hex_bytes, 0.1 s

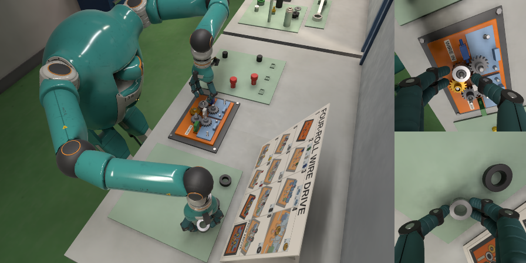R -29 769 308, 1 100 0, 91 -1 40, 32, tips 0 -25 145, 12 23 147, -12 24 147. L -16 705 780, -1 100 0, 70 1 -72, 35, tips 0 27 145, 12 -25 147, -12 -26 146. Base. Camera 786, -4 76 65, 100 6 0

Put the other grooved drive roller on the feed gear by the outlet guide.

800800800800800800DFD80080080080080080080080080090B7827B280B8186F7B738008008008008008008007FE80F800800800
